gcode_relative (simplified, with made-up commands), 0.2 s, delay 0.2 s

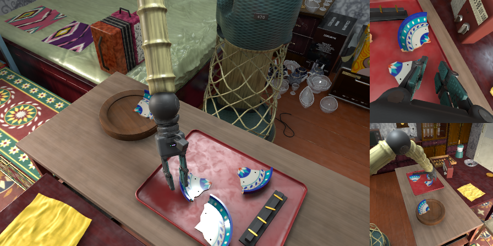R 951 -218 88, 53 26 -81, 46 -89 2, 28. Camera 1400 -120 829, -67 -12 -73, -18 98 1

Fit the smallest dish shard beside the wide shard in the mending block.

G91 G1 X-0.4 Y4.3 Z-3.1
